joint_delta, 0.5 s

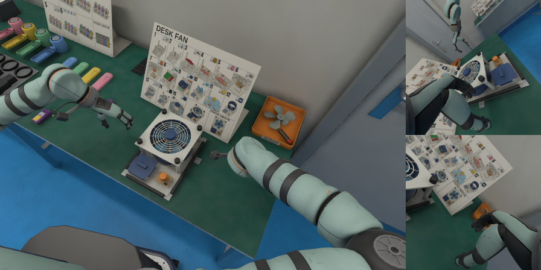R joints 94 94 -106 123 -147 56 -112, 481 -355 112, 0 0 -100, 98 -20 0, 60, tips 12 3 105, 18 76 105, 3 76 105. L joints 61 40 -41 98 -125 87 132, 497 50 125, 0 -1 -100, -17 98 -1, 56, tips 13 -5 105, 18 -74 106, 3 -72 106. Torso joints 225. Base. Camera 127 -276 738, 54 7 -84, 19 -98 4

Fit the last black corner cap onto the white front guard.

R499500500499500499500499t500501500i500499500m500500500 L461581534450580502365504t500501500i500498500m500497500 B500500500
